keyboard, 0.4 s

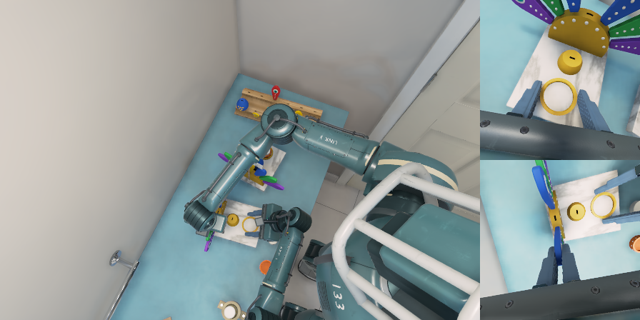R -130 1028 209, 2 99 11, 96 1 -28, 8. L -11 1131 224, -67 73 9, 14 0 99, 56. Base. Camera 1163, -4 93 37, 100 4 0

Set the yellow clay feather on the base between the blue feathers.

R> a2 r8 s3 z19 L> x10
